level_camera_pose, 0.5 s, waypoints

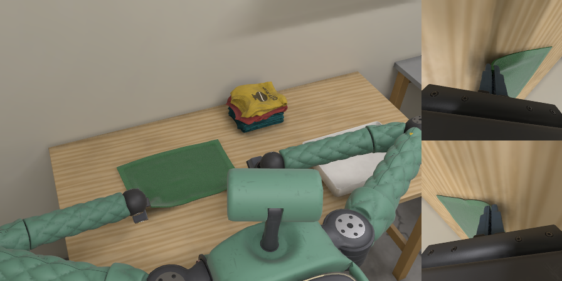R 133 1348 1216, -35 83 43, 30 53 -79, 2. L -269 1351 1076, -5 84 54, -30 -53 79, 3. Base. Camera 1389, 0 68 73, 100 1 0
R533837554465583543530553421002 L433838519495584554470447579003 B500500500

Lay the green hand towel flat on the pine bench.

R535839551464583543530554421000 L434840516494583555470446579000
